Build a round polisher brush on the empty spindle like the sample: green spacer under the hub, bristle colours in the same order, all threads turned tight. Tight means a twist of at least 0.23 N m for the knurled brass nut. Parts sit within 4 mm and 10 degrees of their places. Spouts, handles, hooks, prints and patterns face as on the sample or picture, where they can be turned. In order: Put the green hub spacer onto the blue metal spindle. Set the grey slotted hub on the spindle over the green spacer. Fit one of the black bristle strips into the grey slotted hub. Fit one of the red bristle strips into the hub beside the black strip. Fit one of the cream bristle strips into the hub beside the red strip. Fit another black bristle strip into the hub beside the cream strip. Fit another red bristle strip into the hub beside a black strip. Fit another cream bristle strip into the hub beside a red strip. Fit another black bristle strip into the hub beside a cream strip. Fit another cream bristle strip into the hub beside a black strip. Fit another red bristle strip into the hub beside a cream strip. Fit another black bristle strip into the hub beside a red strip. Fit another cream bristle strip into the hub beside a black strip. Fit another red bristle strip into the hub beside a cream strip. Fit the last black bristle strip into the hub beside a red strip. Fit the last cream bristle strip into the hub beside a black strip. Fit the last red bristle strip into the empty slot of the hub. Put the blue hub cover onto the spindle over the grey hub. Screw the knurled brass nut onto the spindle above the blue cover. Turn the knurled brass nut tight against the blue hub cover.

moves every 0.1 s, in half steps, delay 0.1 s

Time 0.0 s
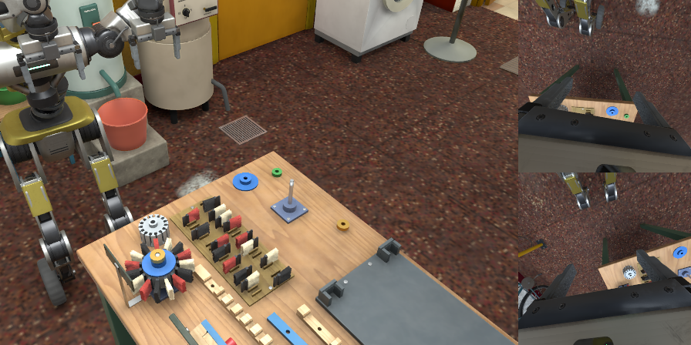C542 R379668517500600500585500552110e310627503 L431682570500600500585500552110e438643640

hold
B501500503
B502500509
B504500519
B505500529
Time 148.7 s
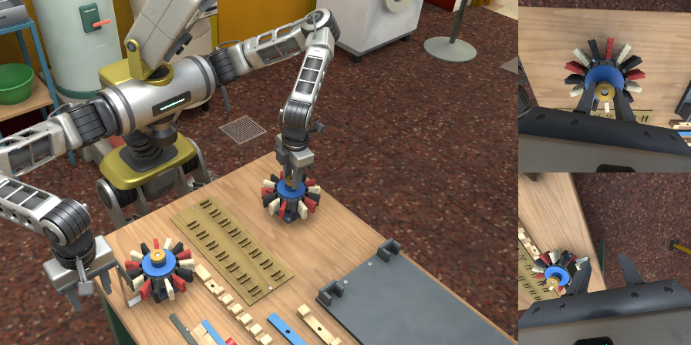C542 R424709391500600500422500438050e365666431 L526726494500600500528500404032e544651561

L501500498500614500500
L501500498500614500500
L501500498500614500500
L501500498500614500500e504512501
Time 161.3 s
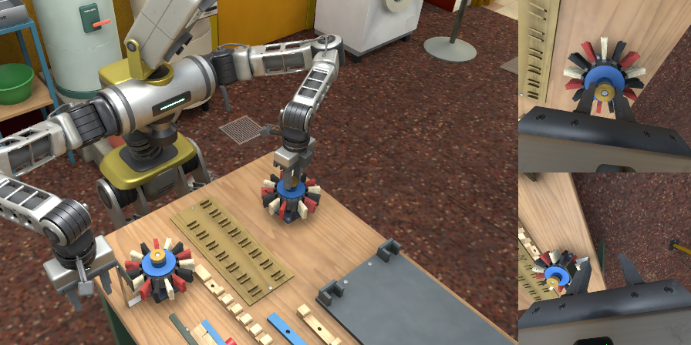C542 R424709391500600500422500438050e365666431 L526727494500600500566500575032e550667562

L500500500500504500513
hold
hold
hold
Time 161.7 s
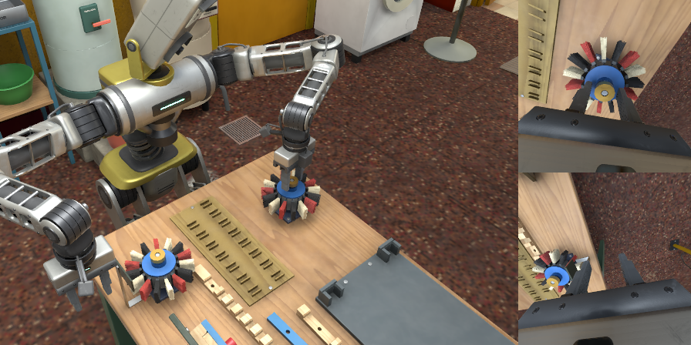C542 R424709391500600500422500438050e365666431 L526727494500600500567500574045e550667562

L500498500
L499486502
L497466505500500500540
L488438514500500500540e493466514
L480412522500500500527
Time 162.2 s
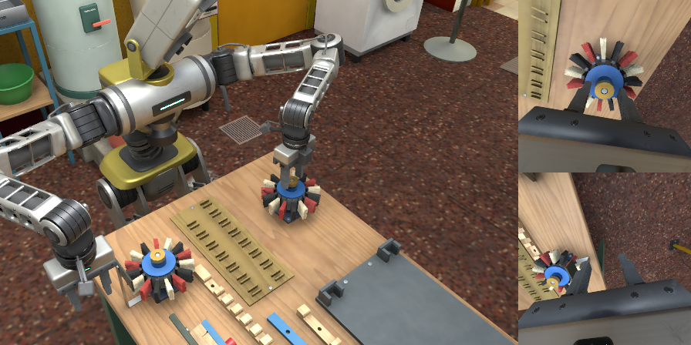C542 R424709391500600500422500438050e365666431 L525722495500600500567500574078e549664563

L473402528
L475406529
L482430522
L489458512
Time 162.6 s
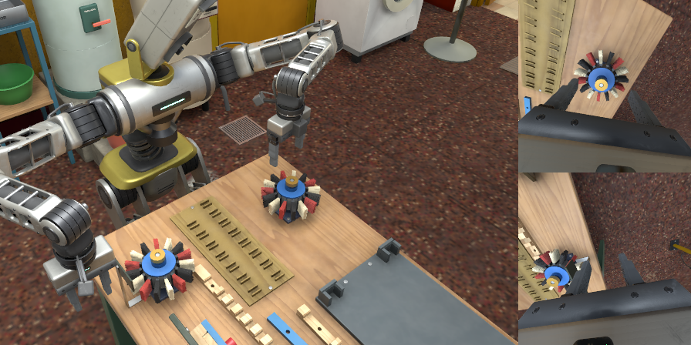C542 R424709391500600500422500438050e365666431 L520703501500600500567500574090e547656567

L494482505
hold
hold
hold
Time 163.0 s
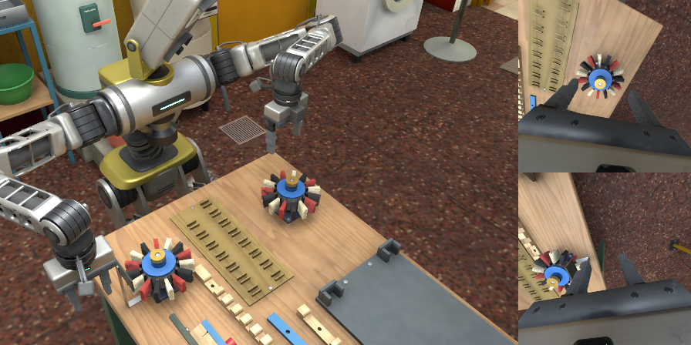C542 R424709391500600500422500438050e365666431 L519699502500600500567500574090e547655567

hold
hold
hold
hold
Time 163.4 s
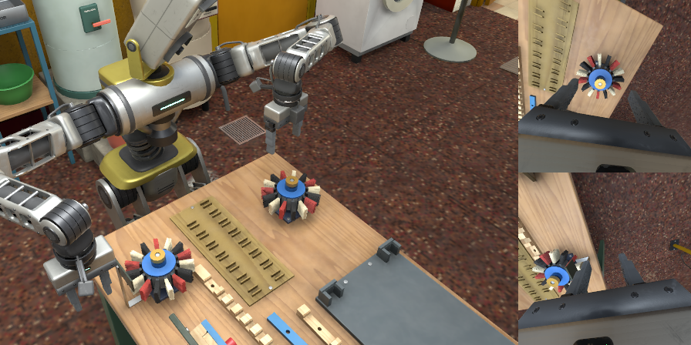C542 R424709391500600500422500438050e365666431 L519699502500600500567500574090e547655567

hold
hold
hold
hold
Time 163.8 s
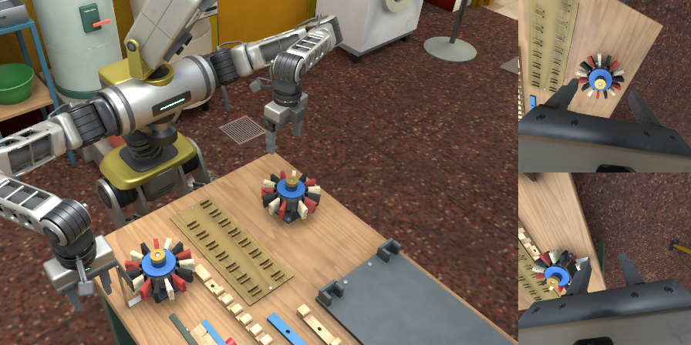C542 R424709391500600500422500438050e365666431 L519699502500600500567500574090e547655567

done
